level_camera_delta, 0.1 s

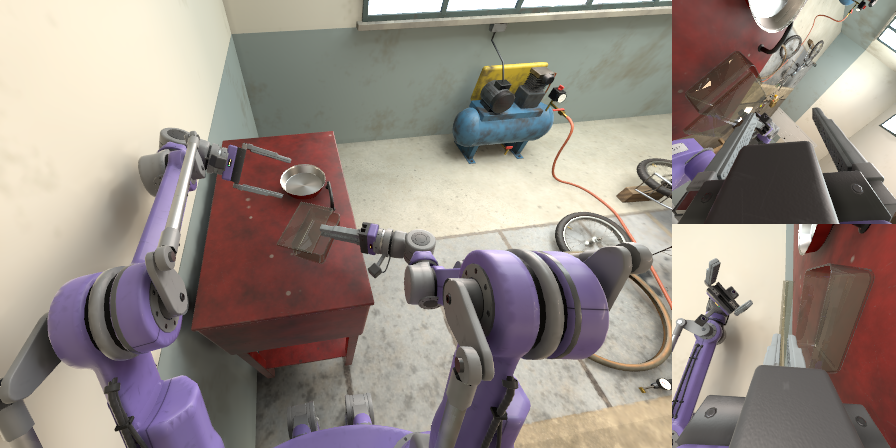R -28 582 418, -94 14 32, 13 99 -5, 9. L -139 486 518, 89 44 9, 25 -64 73, 80. Camera 676, 0 80 60, 100 0 0

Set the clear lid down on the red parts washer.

R460499484500499499492 L500500500
